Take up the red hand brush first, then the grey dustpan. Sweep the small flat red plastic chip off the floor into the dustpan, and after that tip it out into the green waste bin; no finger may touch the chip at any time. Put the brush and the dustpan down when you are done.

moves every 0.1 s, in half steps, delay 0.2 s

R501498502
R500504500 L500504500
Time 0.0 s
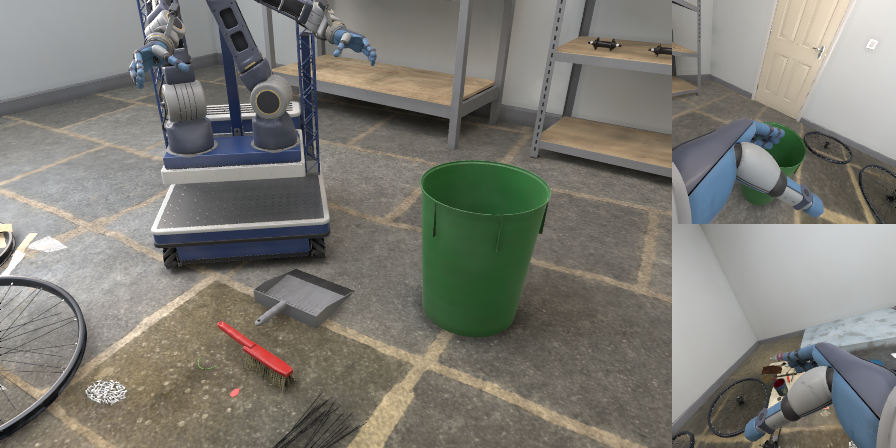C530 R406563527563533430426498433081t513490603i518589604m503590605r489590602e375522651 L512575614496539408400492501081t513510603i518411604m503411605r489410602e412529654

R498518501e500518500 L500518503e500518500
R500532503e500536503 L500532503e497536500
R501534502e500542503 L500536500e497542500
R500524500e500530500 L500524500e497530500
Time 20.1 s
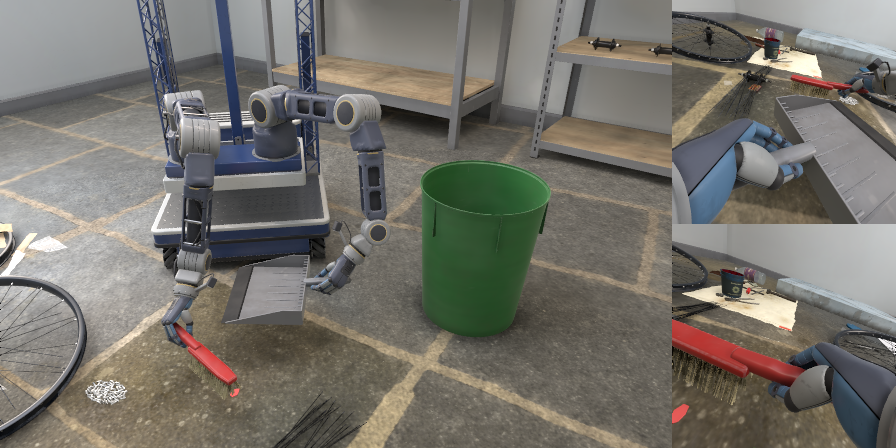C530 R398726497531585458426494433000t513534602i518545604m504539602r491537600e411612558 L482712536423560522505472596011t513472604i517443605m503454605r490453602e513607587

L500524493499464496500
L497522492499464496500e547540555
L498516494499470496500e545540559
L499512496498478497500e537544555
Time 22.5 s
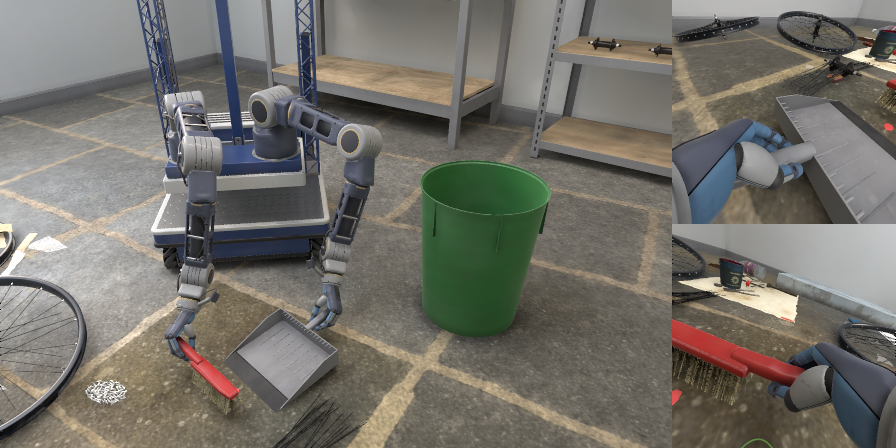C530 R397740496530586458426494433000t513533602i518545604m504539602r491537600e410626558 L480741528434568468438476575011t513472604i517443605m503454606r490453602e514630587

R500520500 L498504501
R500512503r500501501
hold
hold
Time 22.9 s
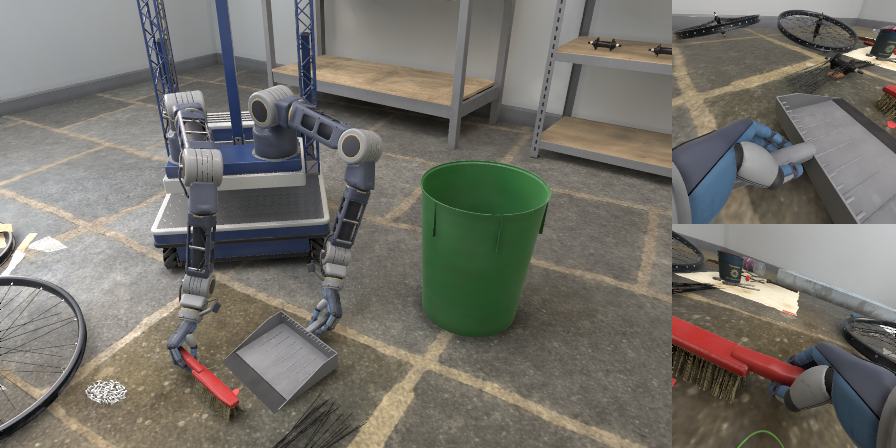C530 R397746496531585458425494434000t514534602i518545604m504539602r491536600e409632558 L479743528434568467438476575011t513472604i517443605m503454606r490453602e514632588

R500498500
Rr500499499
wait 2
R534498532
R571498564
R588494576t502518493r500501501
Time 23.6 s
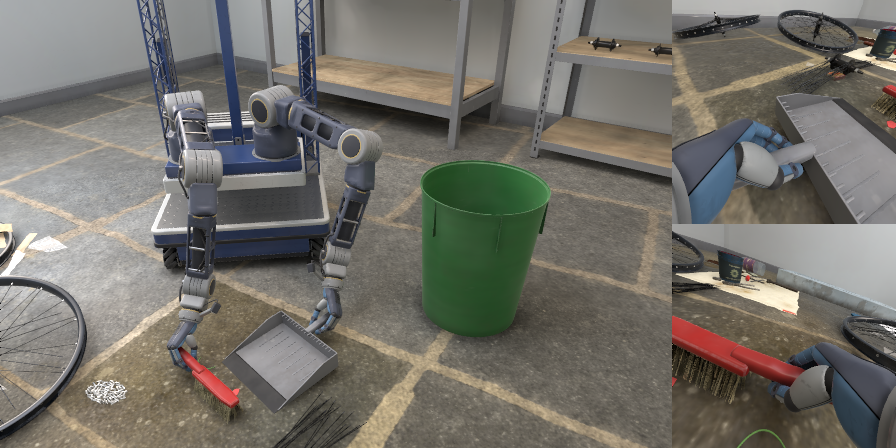C530 R402747501531585458425494434000t514534602i518545604m504539602r491536599e412632559 L479743528434568467438476575011t513472604i517443605m503454606r490453602e514632588

R585494576
R583494575
R576492570
R546480540502500499500
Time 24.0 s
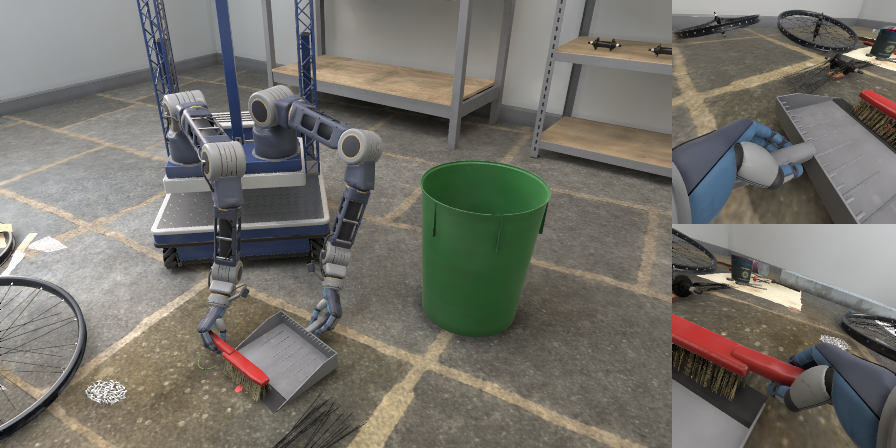C530 R418746515531585457425494434000t513533603i518545604m504539602r491537600e426629565 L479743528434568467438476575011t513472604i517443605m503454606r490453602e514632587

R509464508
R489440489t505520491r500499500
R483426485e495430496
R485434487
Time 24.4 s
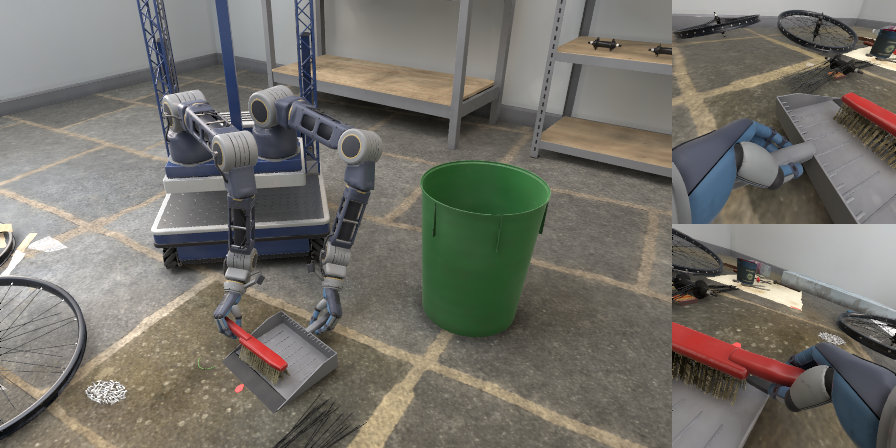C530 R423738520531586458425494434000t512533603i518544604m504539602r491537600e430621567 L479743528434568467438476575011t513472604i517443605m503454606r490453602e514632587

R491452492
R496474495
R499490498
R499496498
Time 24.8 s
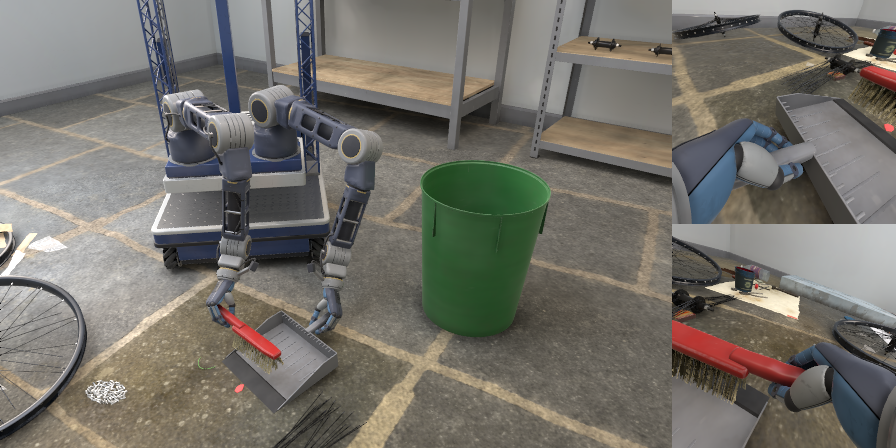C530 R421728518531586458425495434000t513533603i518544604m504539602r490537601e429611567 L479743528434568467438476575011t513472604i517443605m503454606r490453602e514632588

Lt502473487i500520493
R500496500
hold
R497498500
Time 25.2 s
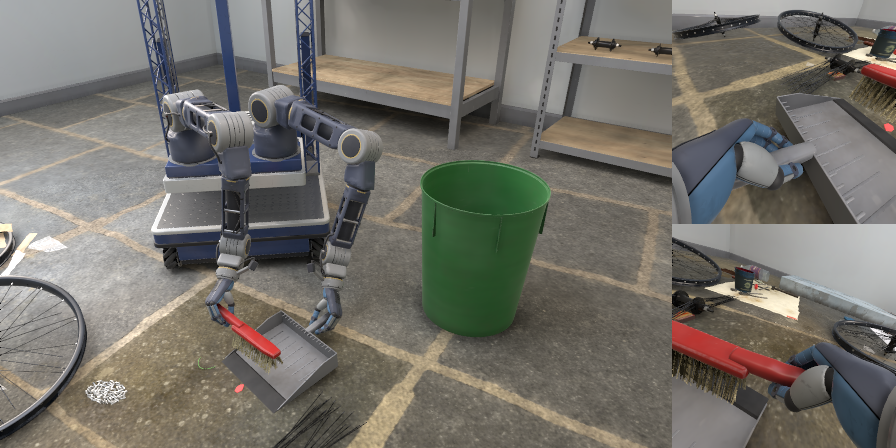C530 R421728518531586458425494434000t513533603i518544604m504539602r490537601e429611567 L479743528434568467438476575011t513472604i519444605m503454606r490453602e514632587

R487500490 L504496502
R473504478500502497500 L506494505
R452510461503504498500t505519492r500499499 L512492509500500497500
R436516449503504498500 L514490512502500496500
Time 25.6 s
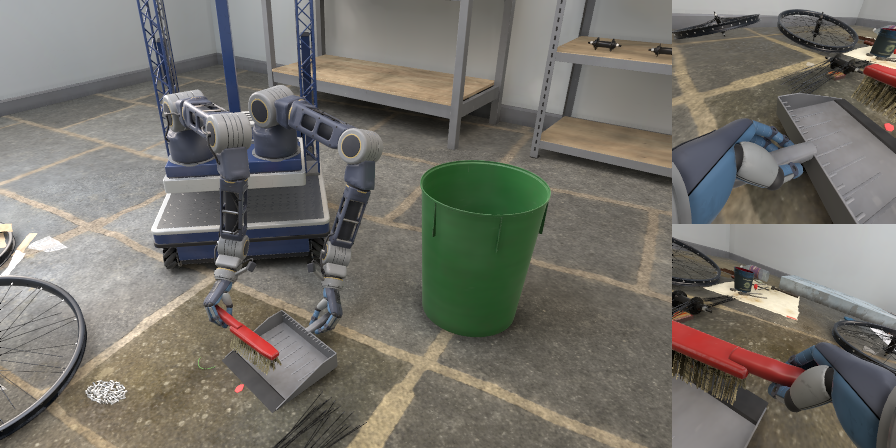C530 R418729515531586459425495434000t513533603i518544604m504539602r490537601e427612565 L480743529434568468438476575011t513472604i520444605m503454606r490453602e514632588

R429522443503504498500 L514490512
R436530449503504498500 L513492513502500499500
R454538462500504497500 L511496511500500497500
R473544478 L508500507500500497500
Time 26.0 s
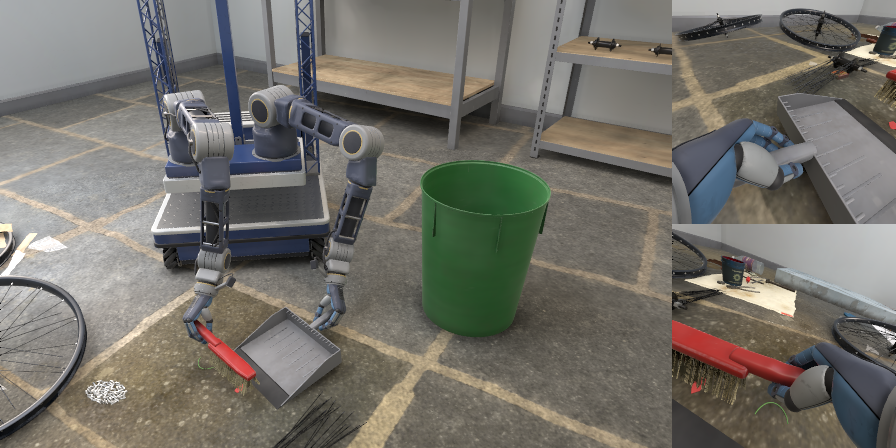C530 R404734504530587461423498436000t513533603i518544604m504539602r490536600e415617559 L483742531435569469438475574011t513472604i520444605m503454606r490453602e515629588

R488542491 L504502502
R496536498499500498500
R500526500i498481490r500499499 L500500500
R500514500
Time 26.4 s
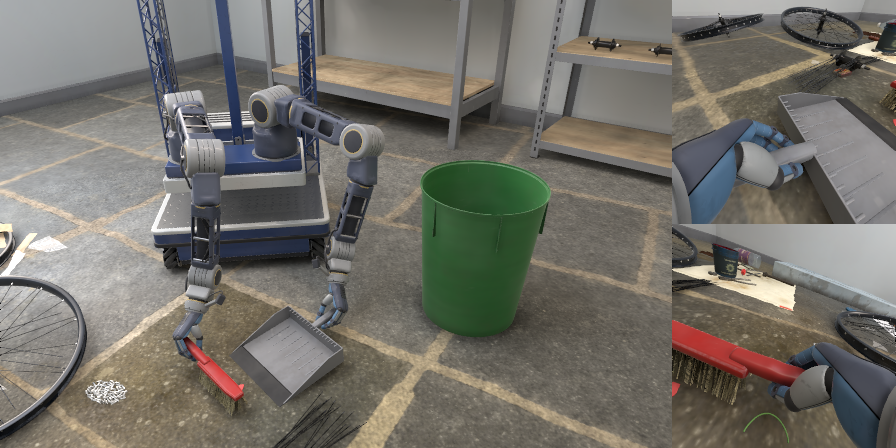C530 R400744501530587461422499437000t513533603i518544604m504539602r490536600e411627558 L484742532436570469437476574011t513472604i520444605m503454606r490453602e516629589

hold
R501498502500500500500
R501498502
R500498500 Lt503473487i497520492
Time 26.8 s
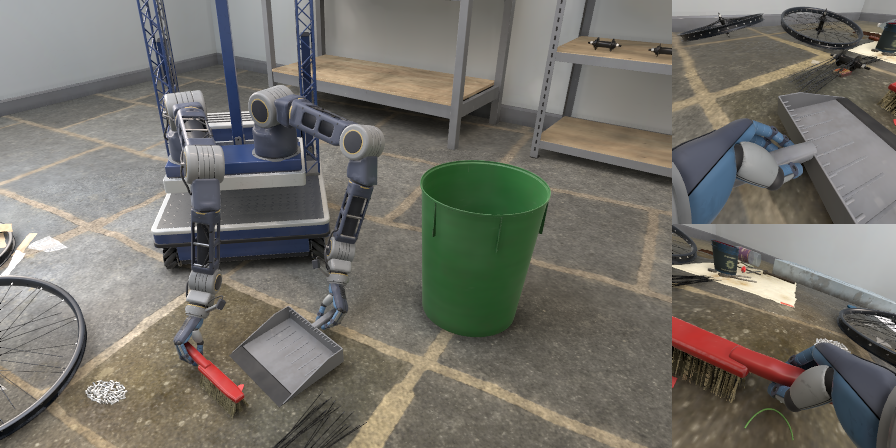C530 R400746501531587460422499437000t513533603i518544604m504539602r490535599e411629558 L484743532436570469437476574011t513472604i520444605m503454606r490453602e516629589

hold
hold
R536498530
R573500563
R589498573r500502502
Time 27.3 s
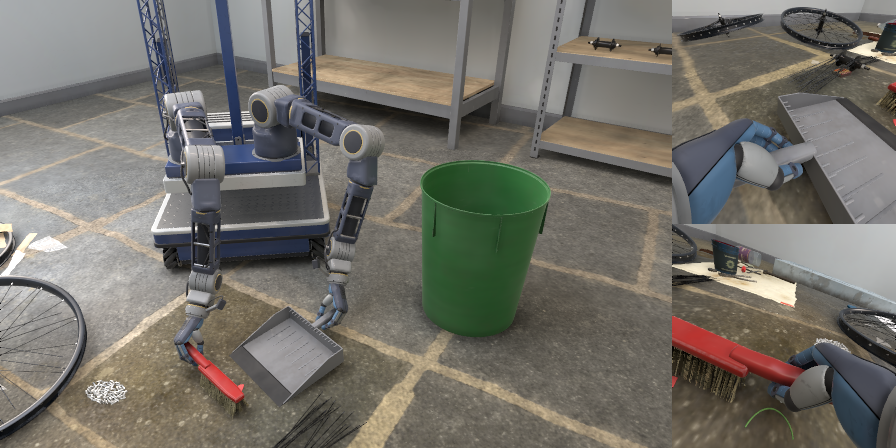C530 R403746503531586460422499437000t514533603i518544604m504539602r490535599e413629559 L484742532436570469437476574011t512472604i517444605m503454606r490453602e516629589

R586496573
R587494574e574492541
R581492569
R546480540
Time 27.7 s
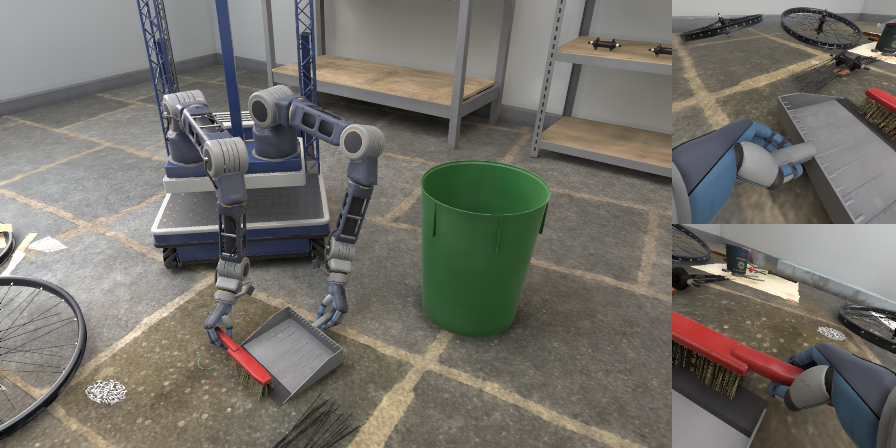C530 R422746519531586460422499437000t514533603i518544604m504539602r490537601e429627567 L484743532436570469437476574011t512472604i517444605m503454606r490453602e516629589

R509462508
R489440489
R485428484
R485434487
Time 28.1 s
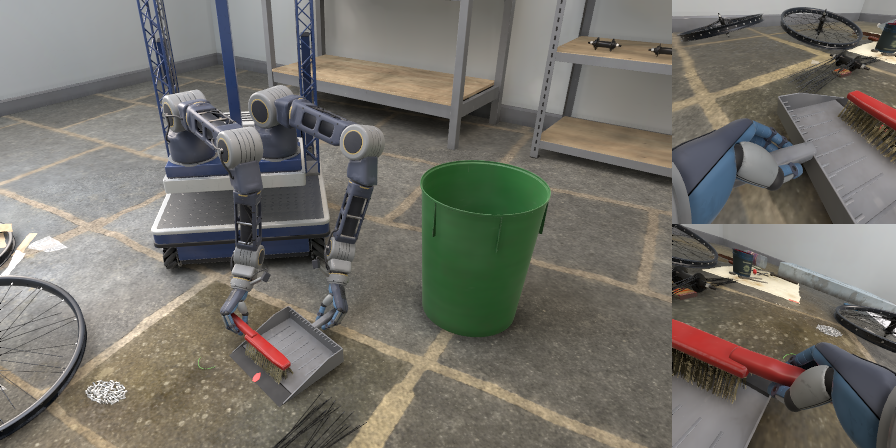C530 R427738524530587461422499437000t513533603i518544604m504539602r490537601e433619569 L484743532436570469437476574011t512472604i517444605m503454606r490453602e516629589

R488452491
R496474495
R499490498
R500496500
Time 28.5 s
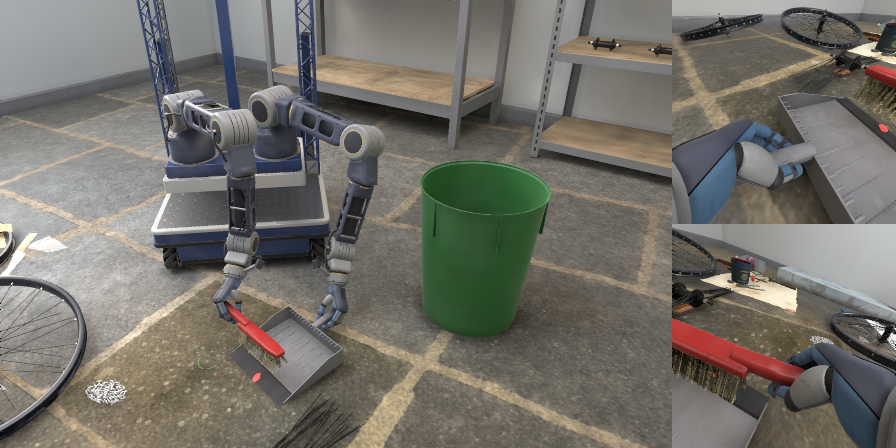C530 R425728522530587461422499437000t513533603i518544604m504539602r490537601e431609568 L484742532436570469437476574011t512472604i517444605m503454606r490453602e516629589

R500496500
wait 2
R490500490
R477506480
R456512466499502498500
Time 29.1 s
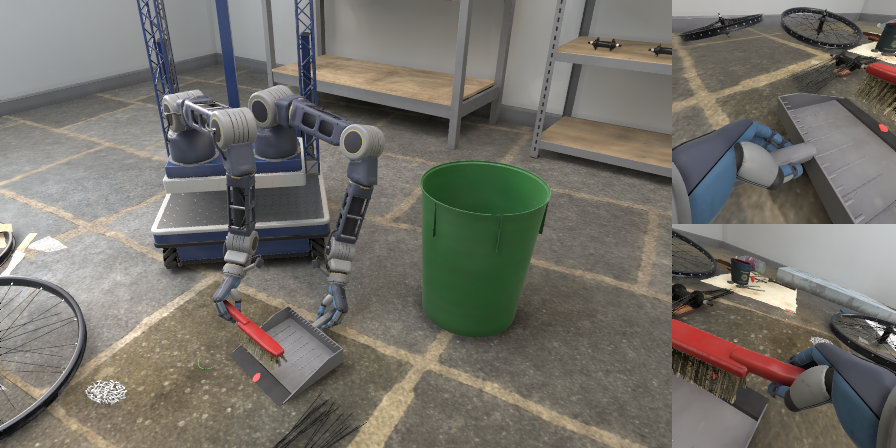C530 R424728521530587461422499437000t513533603i518544604m504539602r490537601e430609568 L484742532436570469437476574011t512472604i517444605m503454606r490453602e516629589

R443518455
R441526452500502497500
R451532459
R468540474
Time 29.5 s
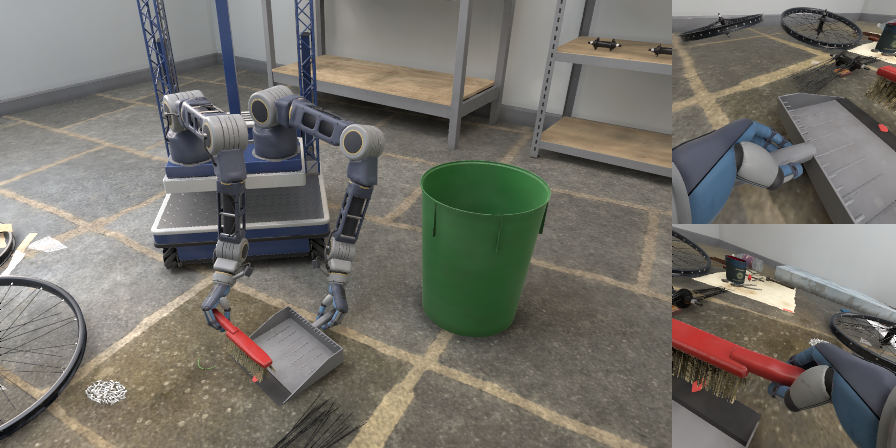C530 R415732513530587461422499438000t513533603i518544604m504539602r490537601e422615563 L484742532436570469437476574011t512472604i517444605m503454606r490453602e516629589

R484544489
R495540496
R499532498
R500520500
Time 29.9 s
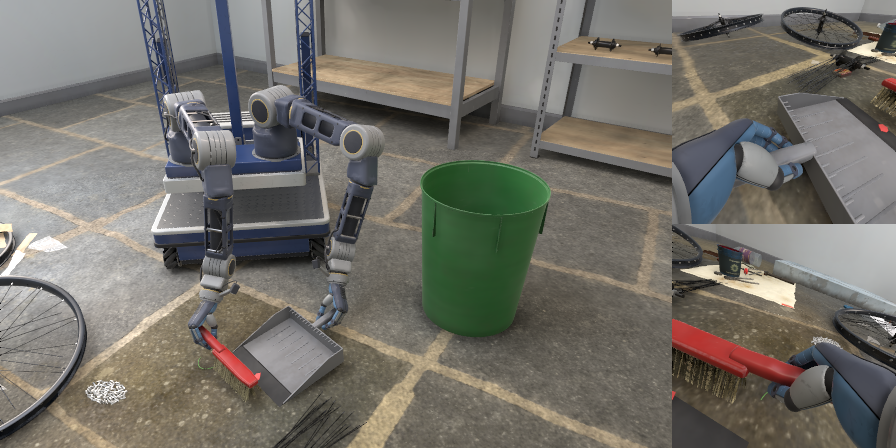C530 R409742508530587461421500438000t513533603i518544604m504539602r490537601e418624560 L484742532436570469437476574011t512472604i517444605m503454606r490453602e516629589

R498510501
R500504500
R500500500500500500500 Lt505473488m501507497
R500498500
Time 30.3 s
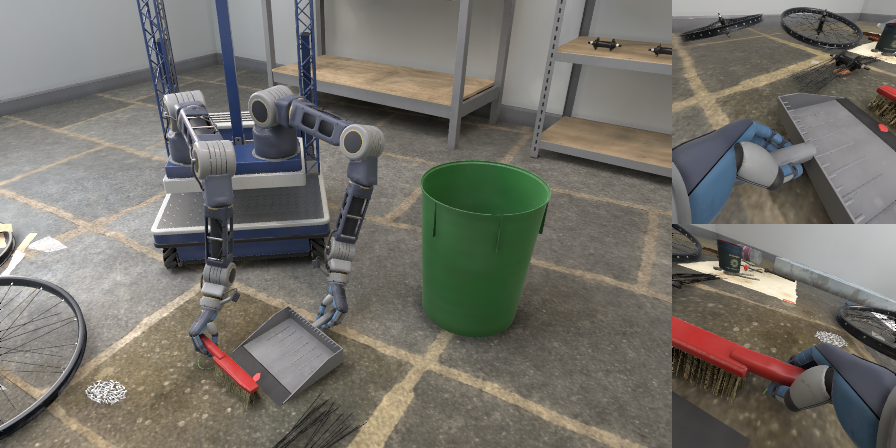C530 R409746508531587461421500438000t513533603i518544604m504539602r490537601e417628561 L484742532436570469437476574011t512472604i517444605m503454606r490453602e516629589

hold
Rt503519492r500499499
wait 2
R500500500
hold
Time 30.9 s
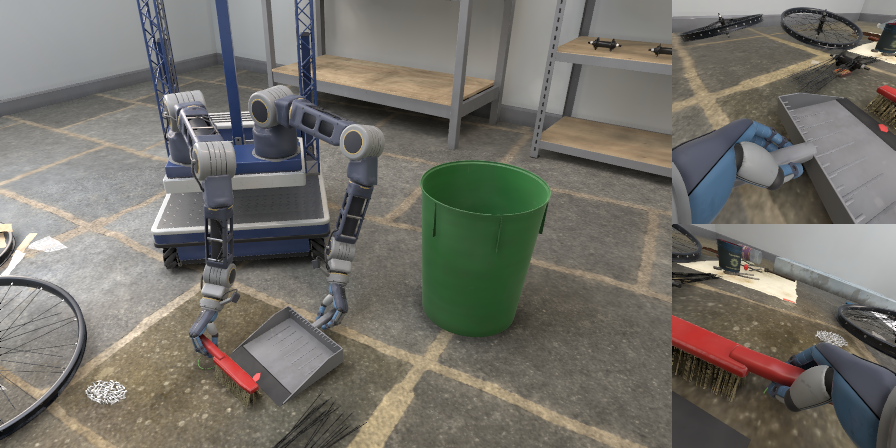C530 R409746508531587461421500438000t513533603i518544604m504539602r490536600e417628561 L484742532436570469437476574011t513472604i517444605m503454606r490453602e516629589

hold
R506498505
R536498530
R568496559t504520491r500501501
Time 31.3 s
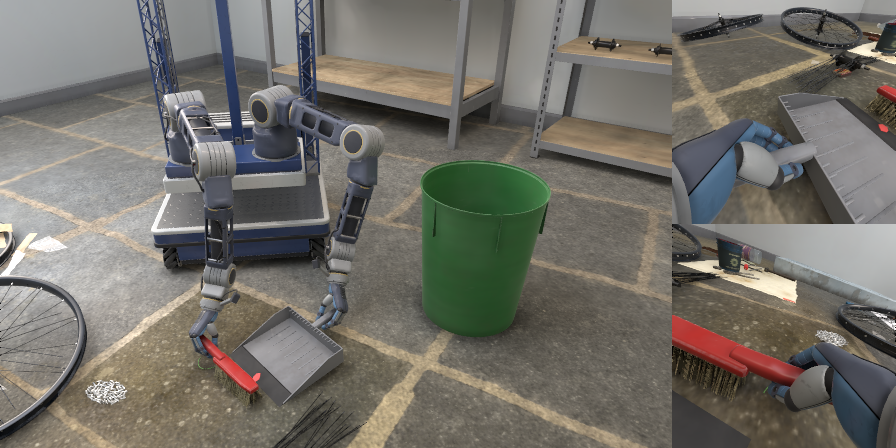C530 R409747508531587461421500438000t513533603i518544604m504539602r490536600e418628561 L484742532436570469437476574011t513472604i517444605m503454606r490453602e516629589

R586494573
R585492571
R569494558
R549494541
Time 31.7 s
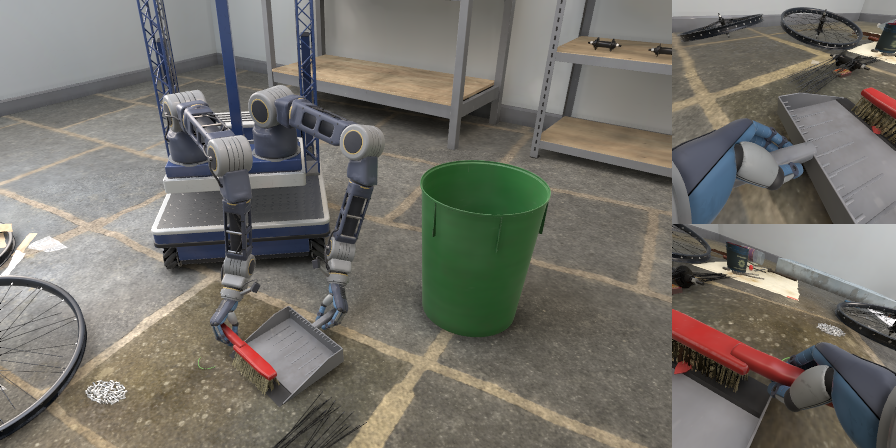C530 R425746522531587461421500438000t514534602i518544604m504539602r490537601e430626567 L484742532436570469437476574011t513472604i517444605m503454606r490453602e516629589

R523482520t503519492i498482491r500499499e521482514
R501464502r500501500e508468504
R487442490r500499499
R483426485
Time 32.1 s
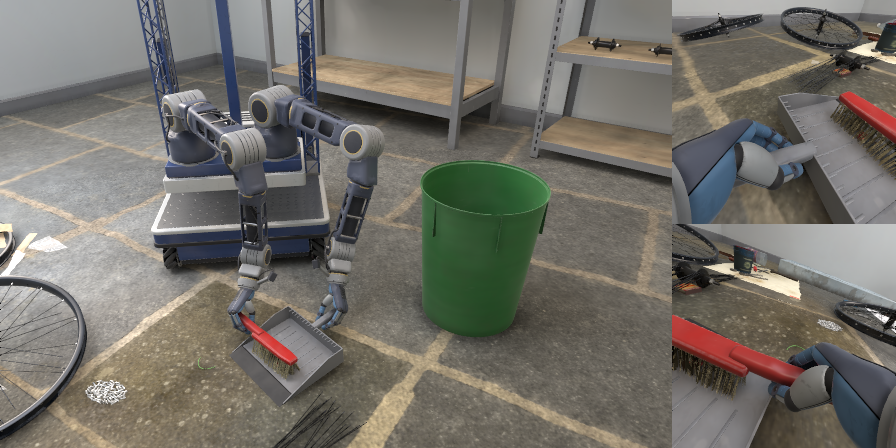C530 R431742528530587461421500438000t513534602i518544604m504539602r490537600e435622571 L484743532436570469437476574011t513472604i517444605m503454606r490453602e516629589

R486434485
R491452492
R495474496
hold
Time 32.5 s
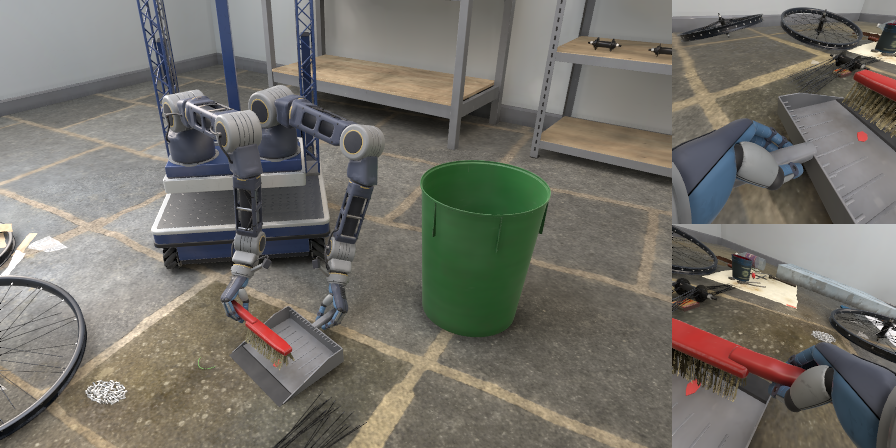C530 R429729525530587461421500438000t513534603i518544604m504539602r490537600e433610570 L484743532436570469437476574011t513472604i517444605m503454606r490453602e516629589

hold
R500496500
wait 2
R500496500t505519492r500498499
R500490500e500492500 L500490500e501492502
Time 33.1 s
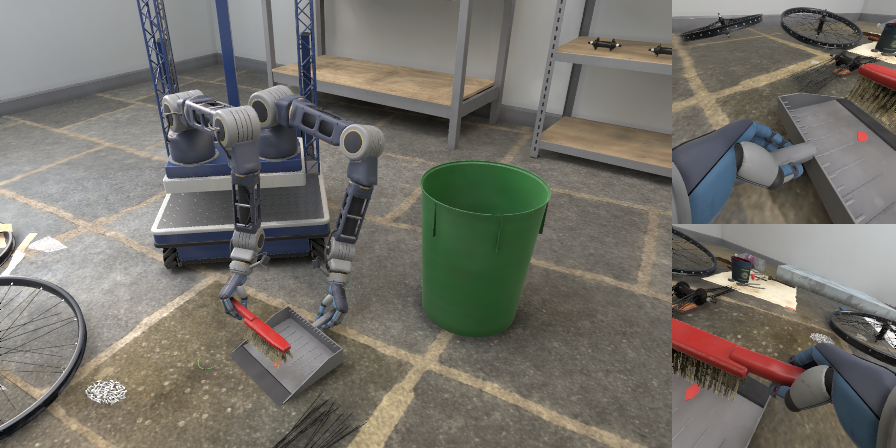C530 R428728525530587461421500438000t513534603i518544604m504539602r490537600e433609570 L484742532436570469437476574011t513472604i517444605m503454606r490453602e516629589

R500478500e500480500 L500478500e501480502
R500464500t504519492r500501501e500468500 L501464502e499466498
R500454500e500456500 L501454502e499454498
R500444500e498448501 L500444500e500446500
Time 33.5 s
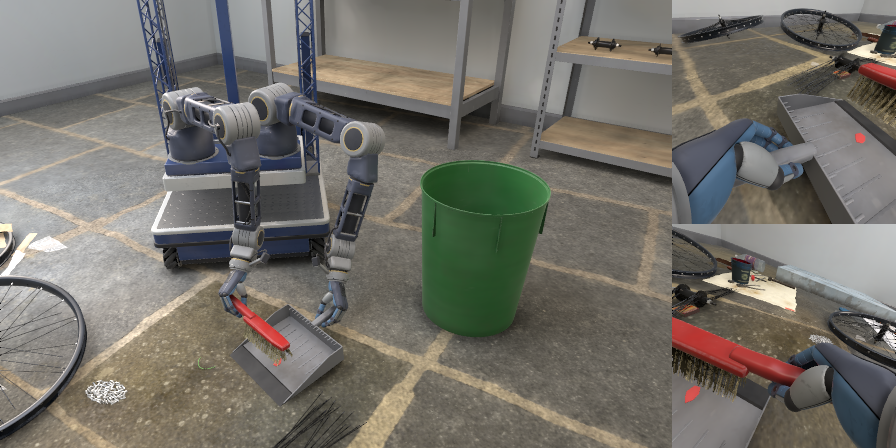C530 R428724525530587461421500438000t513533603i518544604m504539602r490535599e433605570 L484738532436570469437476574011t513472604i517444605m503454606r490453602e516625589

R500448500e497452500 L499448498e501452502
R500456500e499460498 L499456498e501460502
R500456500r500499499e499458498 L500456500e502460503
R500454500e500458500 L498454501e504460505
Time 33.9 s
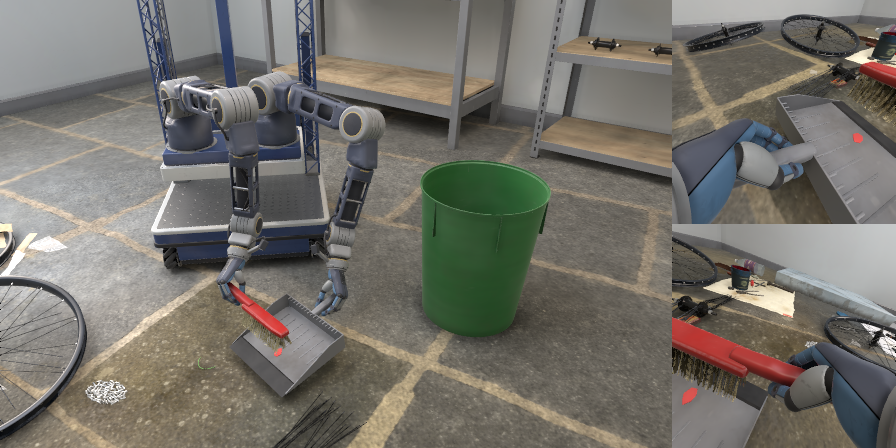C530 R428714525530587461421500438000t513533603i518544604m504539602r490537600e433594570 L484728532437571469437476574011t513472604i517444605m503454606r490453602e515614588

R500456500e500460500 L498456501e504460505
R500456500e499458498 L500454500e502460503
R500454500e499458498 L500454500e502458503
R498452501e499456498 L500452500e502458503
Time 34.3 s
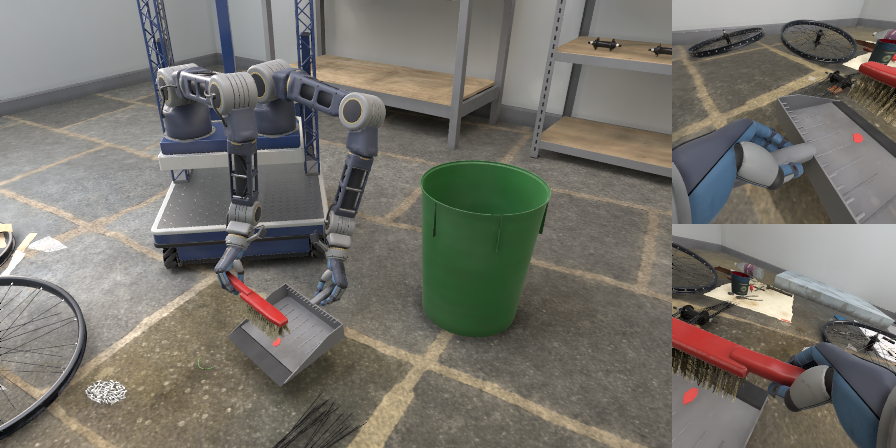C530 R428704525530587461421500438000t513533603i518544604m504539602r490536599e433585570 L484719532437571469437476574011t513472604i517444605m503454606r490453602e515605588

R498452501e499456498 L498452501e504458505
R500458500e499460498 L500458500e504464505
R500470500e500472497 L500470500e504476505
R498484501e499488498 L501484502e501490504
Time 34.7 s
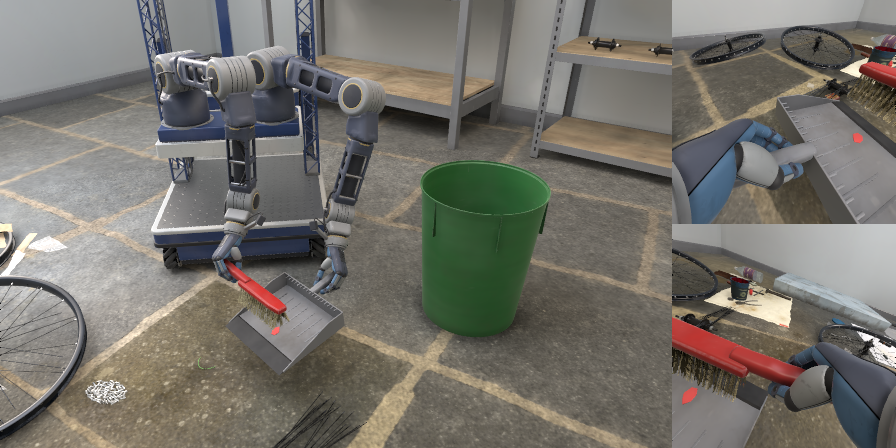C530 R428695525530587461421500438000t513533603i518544604m504539602r490536599e433575570 L484709532437571469437476574011t513472604i517444605m503454606r490453602e515595588

Ri498482491r501499499e499498498 Le502498503
hold
hold
Rr500498499
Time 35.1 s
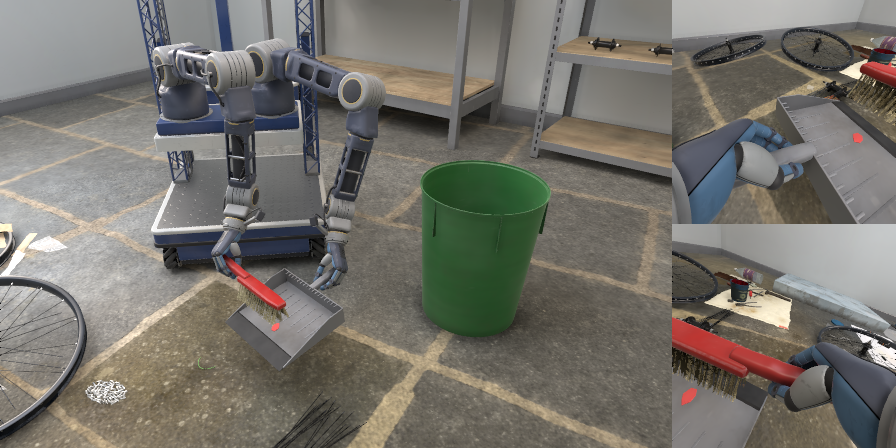C530 R428694525530587461421500438000t513534603i518544604m504539602r491535599e433574570 L484708532436571469437476574011t513472604i517444605m503454606r490453602e515594588

Rt504520491r499503502 Lt503473488
R494494499499502498500r500501500 L500486500
R484492499499506498500 L501474502
R468488497499510498500r500501501 L505454506e513460510
R452488496498512497500 L506436511e517442515
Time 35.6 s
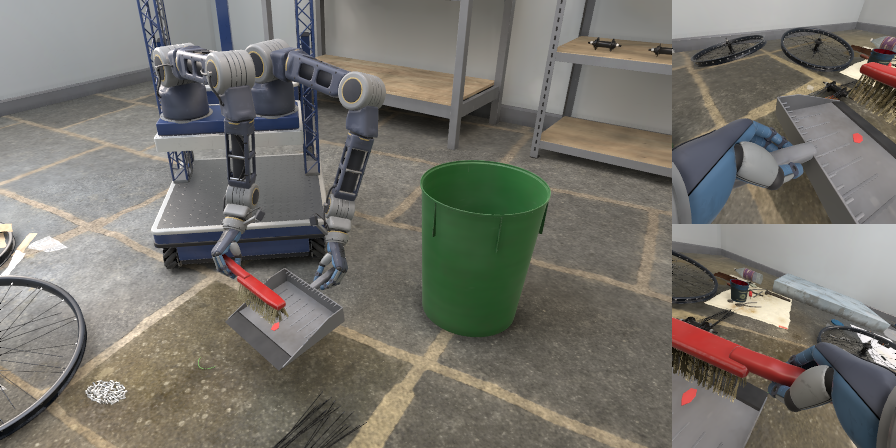C530 R427693525530587461421500439000t513534602i518544604m504539602r491536599e433573570 L484706532437571469437476574011t512472604i517444605m503454606r490453602e515591588

R436490496498516497500 L511416514e515424519
R425492494498520497500 L516404518e516410528
R418500492499522496500 L522402526e518408539
R417500490498522494500 L529398531e519408551
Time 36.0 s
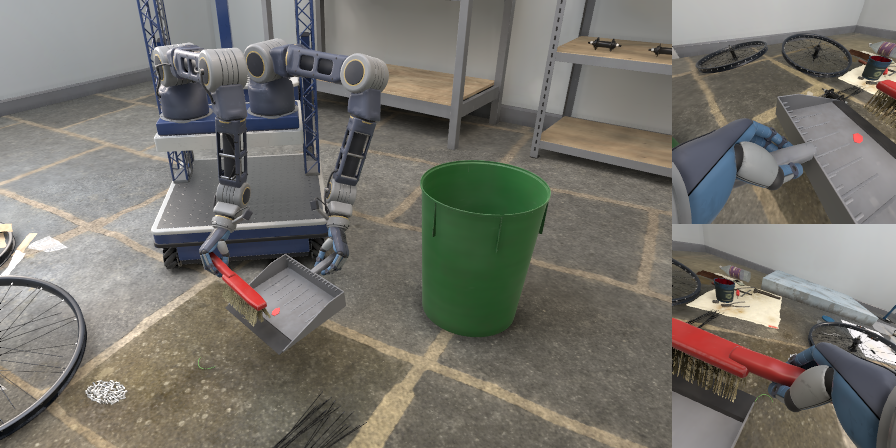C530 R416692524527587458415501448000t513534602i518545604m504539602r490537601e426572566 L486692535437571469437476574011t512472604i517444605m503454606r490453602e518575591

R418510495498520497500 L534406537e520416563
R420510494498518497500 L536410540e520420573
R420516494498514497500 L541414544497498502500e518424579
R421520492499510498500 L545416549498496504500e516430586
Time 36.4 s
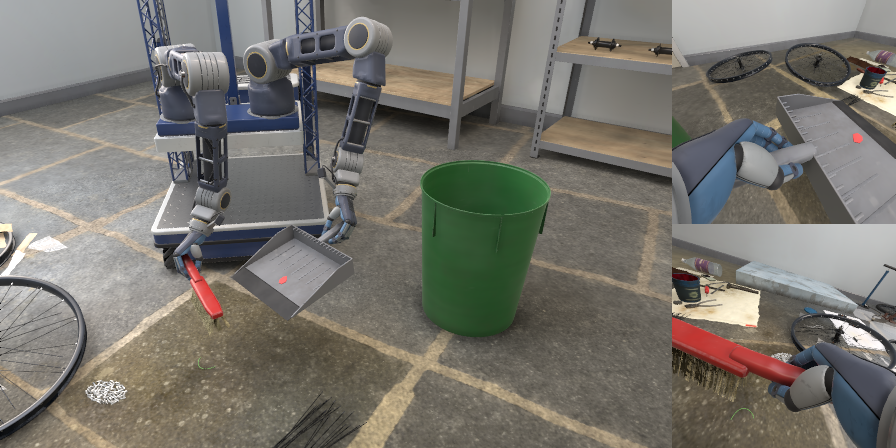C530 R398693522522586453408503462000t513534602i518545604m504539602r490537601e416574560 L493671542437571469437476574011t512472604i517444605m503454606r490453602e521555604

R430524493497506500500 L548420554500494503500e512436594
R442524494 L551424557498490501500e507440598
R458520497 L552428558498488501500e501446600
R473514498 L556432560497486502500e497452601
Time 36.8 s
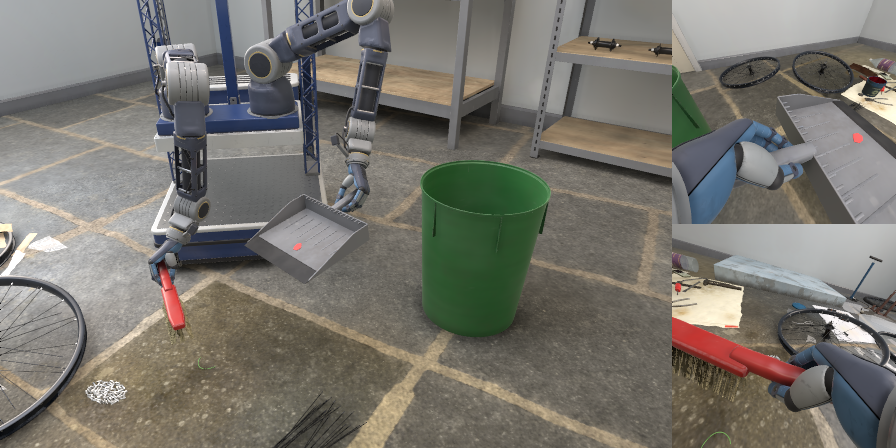C530 R382699520519585451405503468000t513534602i518545604m504539602r490537601e406580556 L503654553438571466434476571011t512472604i517444605m503454606r490453602e522540622

R486508501 L557436562497484502500e493460603
L559438563498482501500e489466607
L561442564498482501500e485474609
L563446565497482502500e485486615
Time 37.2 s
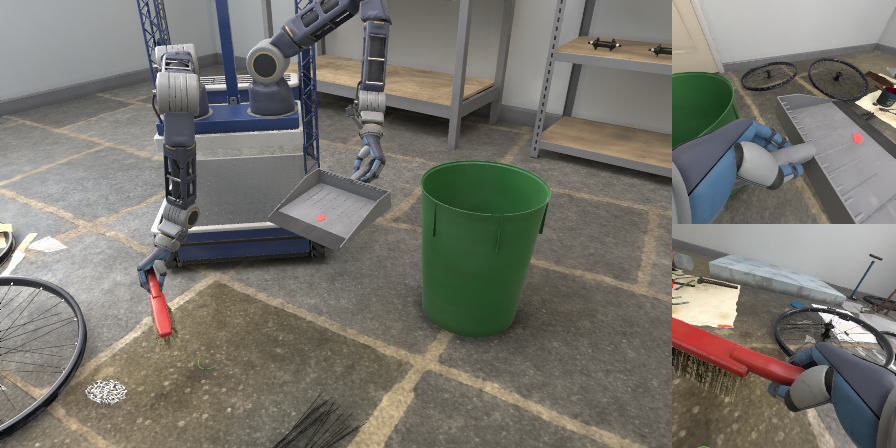C530 R376702519519585451405503468000t513534602i518545604m504539602r490537601e403583555 L515639566442570459426476563011t512472604i517444605m503454606r490453602e520530644

L565450566497482502500e478486600
R500498500 L567454567498482501500e464470555
L567456567498482501500e458458517
L569458568497482502500
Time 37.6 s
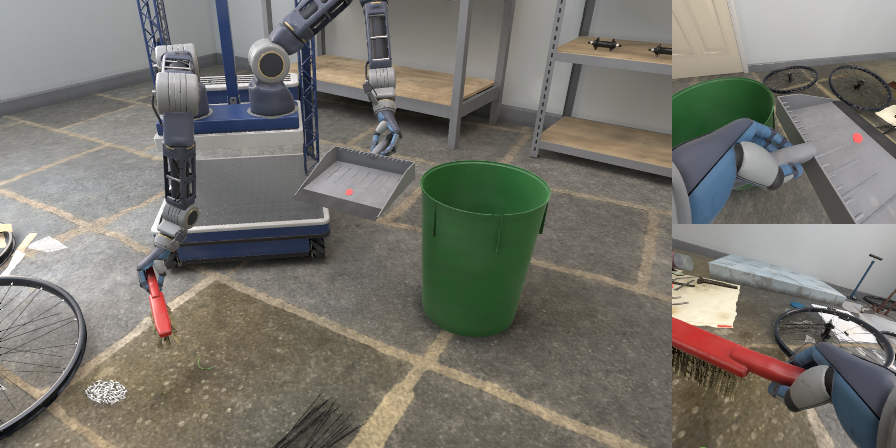C530 R376702519519585451405503468000t513534602i518545604m504539602r490537601e403583555 L530628580448570451418476553011t512472604i517444605m503454606r490453602e514524663

R500496500 L571462569497482502500
L572466568497482502500
L574470567497482502500
L577474567498482501500
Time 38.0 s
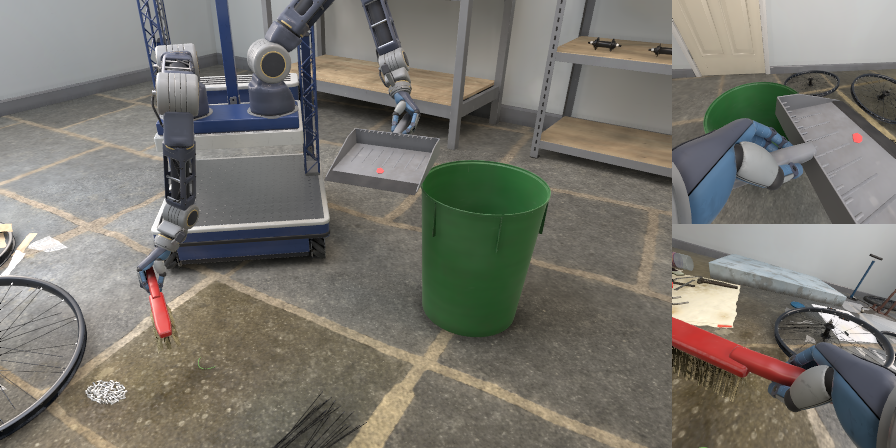C530 R377702519519585451405503468000t513534602i518545604m504539602r490537601e403583555 L547619596455569443412476540011t512472604i517444605m503454606r490453602e507517664

L578480566498482501500
L580484565498482501500
L581490564497482500500
L582496561497482500500
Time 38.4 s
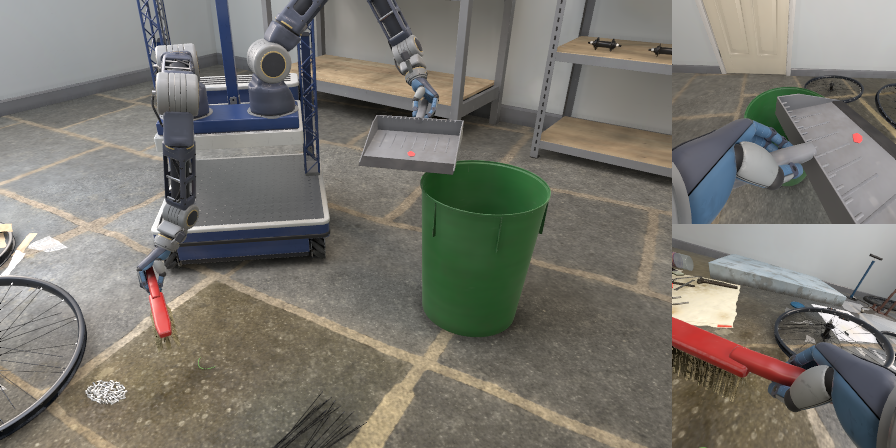C530 R376702519519585451405503468000t513534602i518545604m504539602r490537601e403583555 L562616609462569438408475529011t512472604i517444605m503454606r490453602e507518665

L585504558497482500500
L586514553497482500500
L578518543497482500500
L568520536498484501500
